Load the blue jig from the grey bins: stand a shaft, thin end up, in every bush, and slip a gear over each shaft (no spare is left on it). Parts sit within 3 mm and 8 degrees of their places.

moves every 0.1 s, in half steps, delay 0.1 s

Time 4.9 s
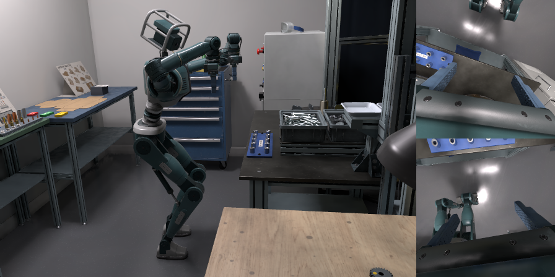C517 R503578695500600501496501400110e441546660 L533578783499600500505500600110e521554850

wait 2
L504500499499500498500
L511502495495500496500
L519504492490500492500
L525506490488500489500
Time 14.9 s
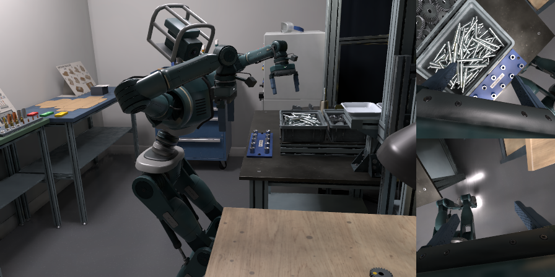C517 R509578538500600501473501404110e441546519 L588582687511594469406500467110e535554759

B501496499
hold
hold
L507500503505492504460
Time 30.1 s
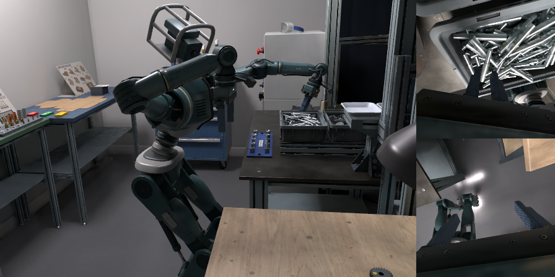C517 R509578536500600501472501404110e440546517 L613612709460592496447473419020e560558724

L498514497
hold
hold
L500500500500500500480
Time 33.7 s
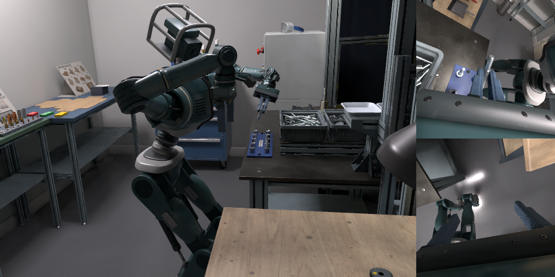C517 R509578537500600501472501404110e440546517 L551602665467557425406475522011e523569768

L463592484444514478500
L477590491464508483500
L488578496483504490500
L497554499
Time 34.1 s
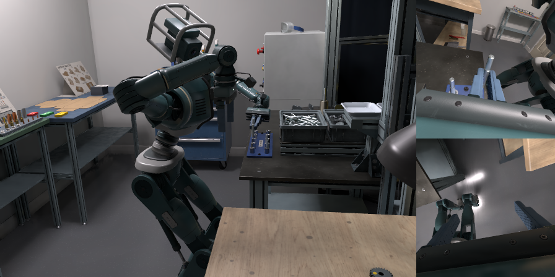C517 R509578537500600501472501404110e440546517 L544620662465533412407498536011e523574767

L500532500
L500514500500500500500
hold
hold
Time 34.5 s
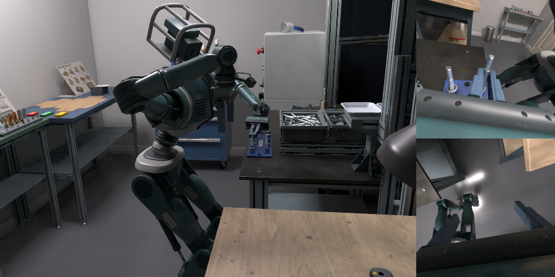C517 R509578537500600501472501404110e440546517 L544626662465532412407500536011e525575766

hold
L500500500
L499504498
L499508498498500501500
L500510500
L500508500
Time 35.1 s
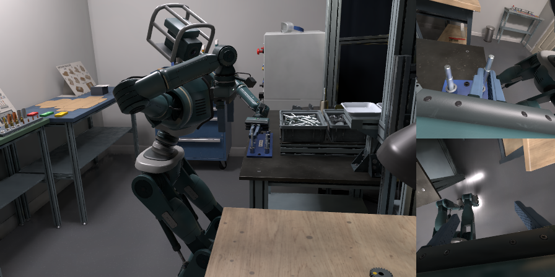C517 R509578537500600501472501404110e440546517 L544627662465532412407500537011e526575766

L500506500
L500506500
L500506500
L500508500
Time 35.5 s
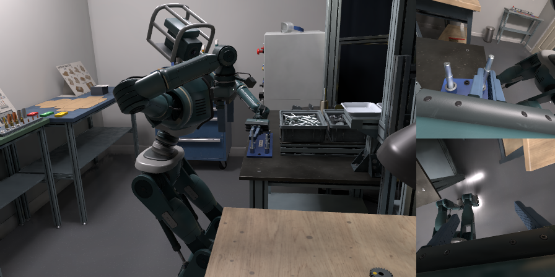C517 R509578537500600501472501404110e440546517 L544629662465532412407500536011e526575766

L500508500
L500508500
L500510500
L500510500
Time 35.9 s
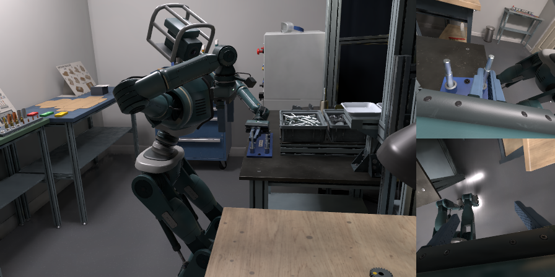C517 R509578537500600501472501404110e440546517 L544630662465532412407500536011e527576765

L500510500
L500508500
L500508500
L500508500
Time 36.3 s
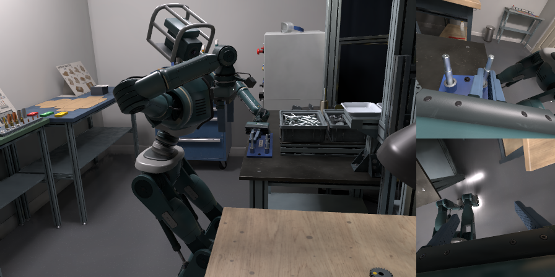C517 R509578537500600501472501404110e440546517 L544633662465532412407500537011e528576765

L500510500
L500508500
hold
hold
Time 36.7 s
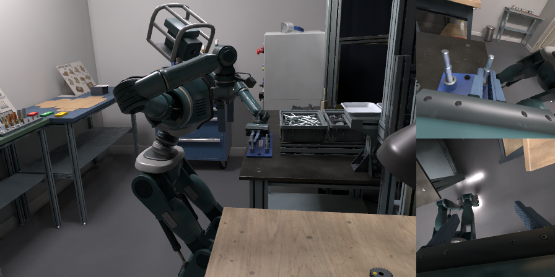C517 R509578537500600501472501404110e440546517 L544634662465532412407499536011e529577764

L500500500500500500521
hold
hold
hold
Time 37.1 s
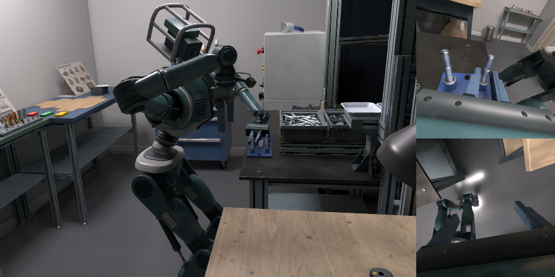C517 R509578537500600501472501404110e440546517 L544635662465532412407500536025e529577764

hold
hold
L500498500
L500486500
L500468500
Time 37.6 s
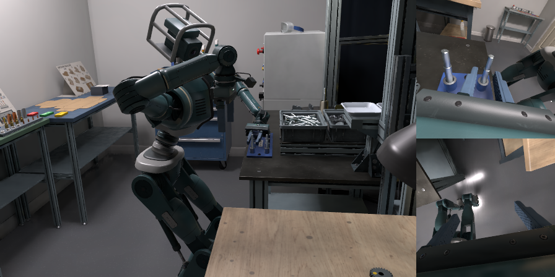C517 R509578537500600501472501404110e440546517 L544634662465532412407499536032e529577764

L501442502
L503418501
L504406499
L507400500
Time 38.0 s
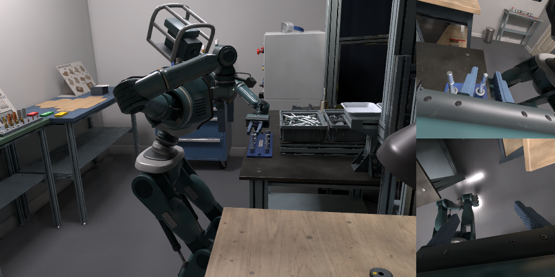C517 R509578537500600501472501404110e440546517 L544618662465532412407500536032e522574768

L513400501
L521402503502500499500
L538416506512498499500
L554434509526494499500
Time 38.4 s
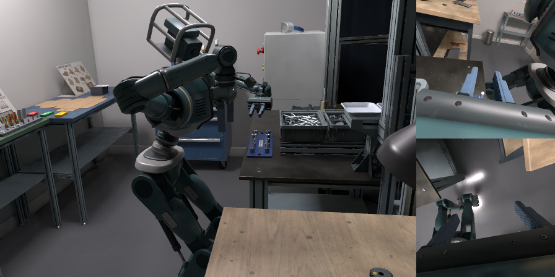C517 R509578537500600501472501404110e440546517 L549598663466536413407499536032e520571769

L574460513545488499500
L592482518560480496500e559458463
L601498521568474493500
L606506525571472491500
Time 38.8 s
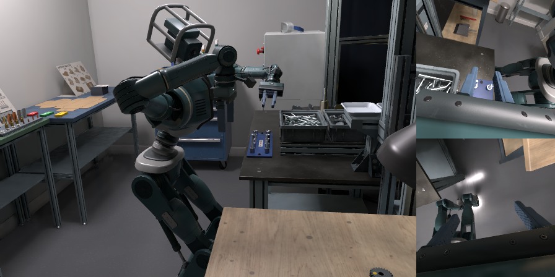C517 R509578537500600501472501404110e440546517 L565592666476564427403491524032e528566765

L607512527571468491500
L608512528570466486500
L609512530568466483500e556436421
L608510531566464480500e550436413
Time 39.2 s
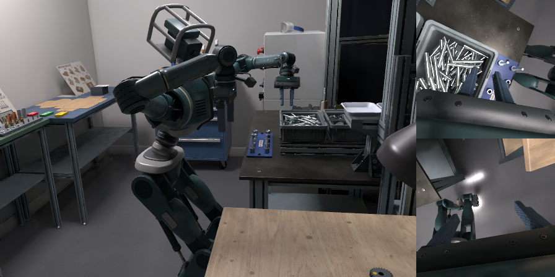C517 R509578537500600501472501404110e440546517 L588594672495593465400493497032e542554751

L605508530564466476500e543446410
L598506531560468474500e539458408
L576504523546474479500
L552504516530482484500
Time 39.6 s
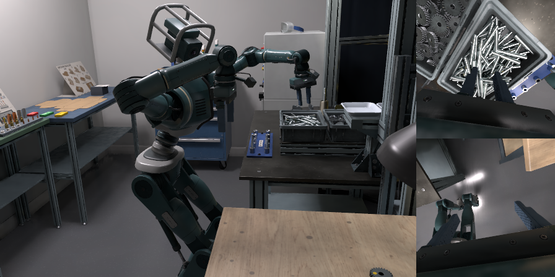C517 R509578536500600501472501404110e440546517 L610595678516598512406518473032e553542729

L528504510518492490500
hold
hold
L498502501500500500500
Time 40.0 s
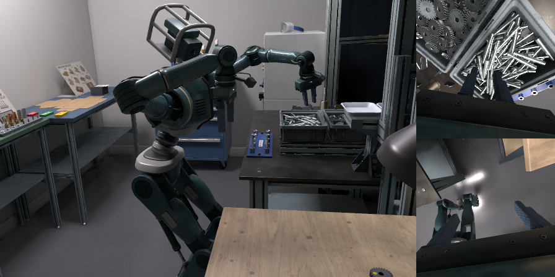C517 R509578537500600501472501404110e440546517 L614595679519596520407525471032e554541725

L500502500500498500488
L501504502494486499500
L502506506489472498500
L503506512478448496500
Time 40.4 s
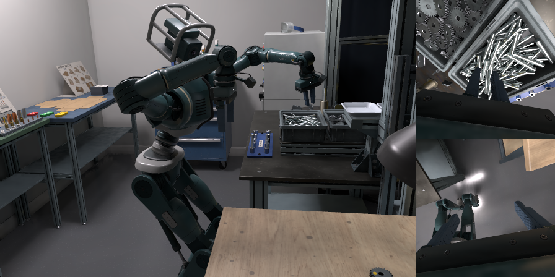C517 R509578536500600501472501404110e440546517 L614596680518597519411524461020e554541726

L504506517471424496500
L505508518467412498500
L504510517466406499500e491506526
L505510518468404502500
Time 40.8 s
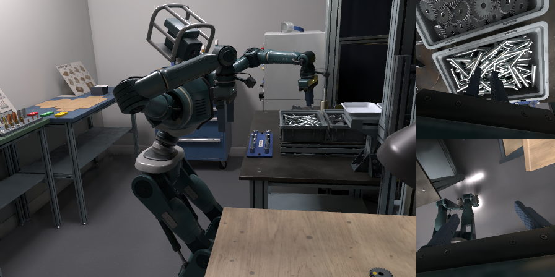C517 R509578537500600501472501404110e440546517 L615597683512599505452511413020e553544732

L505508518468402507500
L505510518469402511500
L505510518471404515500
L504510517473404518500
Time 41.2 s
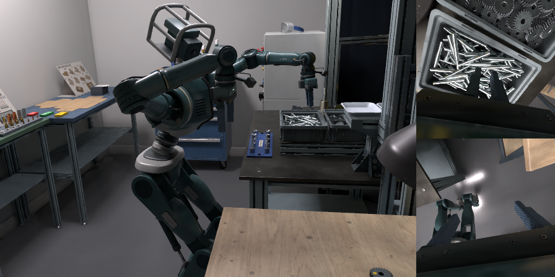C517 R509578537500600501472501404110e440546517 L616599687508599491514490401020e551546736

L504512517474404522500
L504512517476404526500e495508513
L503512519477404530500e496508512
L504510517479406533500e497508509
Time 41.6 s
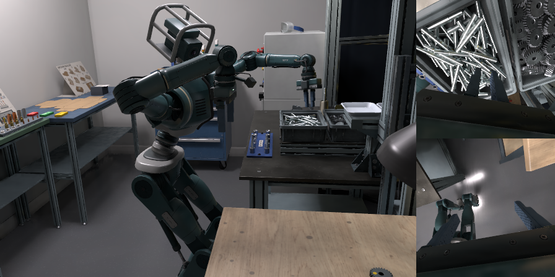C517 R509578537500600501472501404110e440546517 L617602691502597477576483437020e550549740

L501514516480408538500
L500514514482410541500
L500518514484410544500
L501518512486414548500
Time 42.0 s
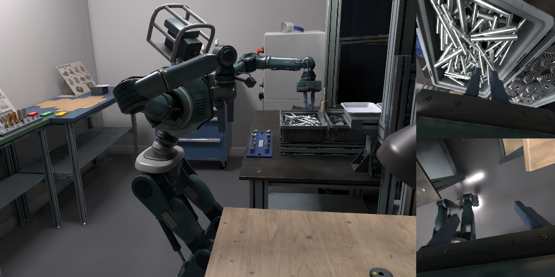C517 R509578537500600501472501404110e440546517 L617604694496592462600505502020e549551742

L500518510486418548500
L498522508491436540500
L496524508493456529500
L494524502497476517500
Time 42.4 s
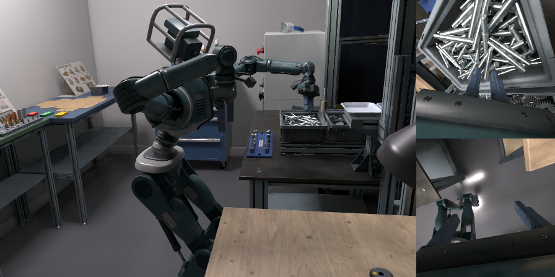C517 R509578537500600501472501404110e440546517 L617609696491586450576538552020e550555743

L492524498499490506500
L492526496
L492528496
L494522494
